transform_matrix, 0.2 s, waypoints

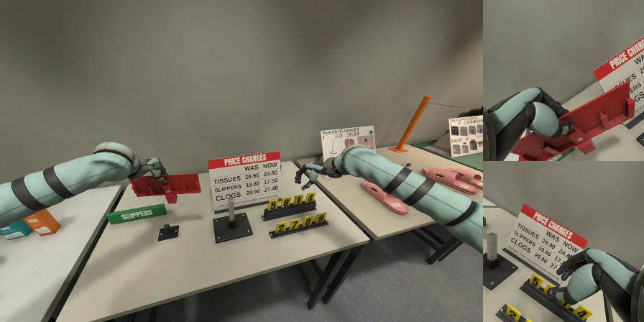R 570 -217 253, -2 35 -94, 97 25 7, 22, tips 13 22 104, 20 57 105, 5 56 105. L 557 264 288, 22 -24 -95, -96 -25 -15, 0, tips 12 -31 104, 19 -41 105, 6 -43 105. Base. Camera 112 1 628, 86 0 -52, 0 -100 0
right matrix: -0.259 0.966 -0.018 0.570 0.905 0.249 0.345 -0.217 0.338 0.073 -0.938 0.253; gripper: 0.022; thumb: 0.013 0.022 0.104; index: 0.020 0.057 0.105; middle: 0.005 0.056 0.105
left matrix: 0.200 -0.956 0.216 0.557 -0.937 -0.251 -0.243 0.264 0.287 -0.153 -0.946 0.288; gripper: 0.000; thumb: 0.012 -0.031 0.104; index: 0.019 -0.041 0.105; middle: 0.006 -0.043 0.105
base: 0.000 0.000 0.000

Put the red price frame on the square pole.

right matrix: -0.260 0.965 -0.027 0.571 0.903 0.253 0.347 -0.217 0.341 0.066 -0.938 0.252; thumb: 0.013 0.022 0.105; index: 0.020 0.056 0.105
left matrix: 0.189 -0.958 0.214 0.567 -0.941 -0.239 -0.238 0.214 0.280 -0.156 -0.947 0.308; thumb: 0.015 -0.048 0.098; index: 0.018 -0.036 0.103; middle: 0.005 -0.038 0.102
